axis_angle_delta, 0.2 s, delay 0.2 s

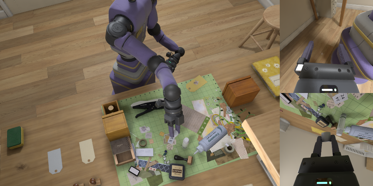R 491 -439 884, 32 -47 -82, 38 86 -35, 25. L 234 6 590, -21 -93 -30, -93 28 -22, 68. Camera 590 -787 1771, -30 43 -85, 88 47 -7

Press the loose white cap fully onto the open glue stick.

right position: 4.2 0.8 -0.2; rotation: 0.67 -0.56 -0.49 22.1; gripper: 0.0
left rotation: -0.61 -0.79 -0.06 0.1
